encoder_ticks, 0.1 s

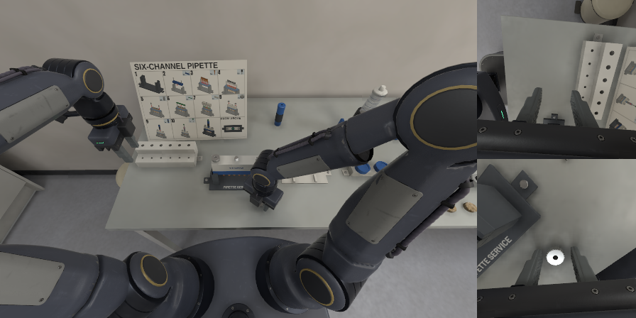R joints -27 22 1 135 -31 37 -82, 278 -101 796, -1 0 -100, -68 -74 1, 42. L joints 33 8 40 100 -25 78 -81, 396 265 977, 0 0 -100, 100 -9 0, 42. Torso joints 406. Base. Head -6 55. Camera 43 -6 1408, 56 -6 -82, -10 -100 0
1737,2300,2057,3589,1695,2464,1116,42,2418,2136,2508,3184,1761,2940,1123,42,406,0,0,2048,1984,2678

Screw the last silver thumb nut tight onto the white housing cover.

1737,2300,2057,3589,1695,2464,1116,20,2418,2136,2508,3184,1761,2940,1123,43,406,0,0,2048,1985,2678
